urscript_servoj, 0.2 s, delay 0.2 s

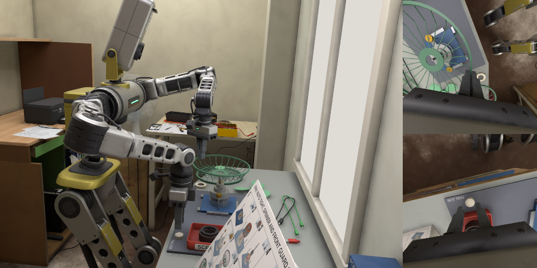R joints 96 69 -116 121 -99 71 -131, 352 -293 62, 0 0 -100, -5 100 0, 28. L joints 106 18 -103 108 -78 79 -38, 364 15 175, 0 0 -100, -82 58 0, 2. Torso joints 389. Base. Camera 544 -1234 579, -14 96 -25, 99 16 4
servoj([1.6743, 1.2129, -2.0318, 2.1056, -1.7283, 1.2424, -2.2813]) # right
rq_move(190) # right
servoj([1.8464, 0.3144, -1.7917, 1.8826, -1.3585, 1.3701, -0.6667]) # left
rq_move(250) # left
set_torso([0.389])
set_base([0.000, 0.000, 0.0000])

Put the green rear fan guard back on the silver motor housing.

servoj([1.6744, 1.2128, -2.0317, 2.1055, -1.7281, 1.2424, -2.2802]) # right
servoj([1.7744, 0.3072, -1.8513, 1.8867, -1.4511, 1.3071, -0.6481]) # left
rq_move(255) # left
set_base([0.000, 0.000, -0.0004])
